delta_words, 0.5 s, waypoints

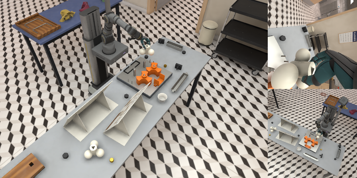R 120 1064 1431, 39 87 -31, 62 1 79, 39, tips 14 13 105, 19 64 105, 5 64 106. Base. Camera 1334, 0 75 66, 100 -1 0

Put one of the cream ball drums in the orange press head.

R left 17 down 54 near 16 tipaway 0 close 14t500525494i499488498m500487496
